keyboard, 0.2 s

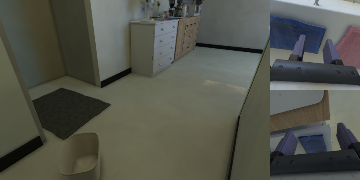R 744 74 2955, 0 100 0, 79 0 -61, 94. L 583 98 2744, 0 100 0, -60 0 -80, 43. Base. Camera 966, 0 47 88, 100 1 0

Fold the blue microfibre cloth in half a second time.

L> a5 f7 w4
